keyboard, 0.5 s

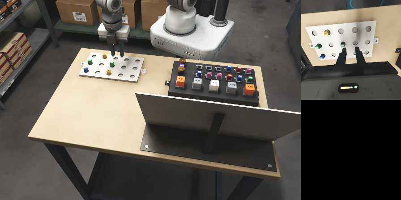R -143 596 761, 1 100 0, 98 -1 -17, 27. Base. Camera 679, -1 76 65, 100 2 0

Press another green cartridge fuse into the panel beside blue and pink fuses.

> a22 f27 w3
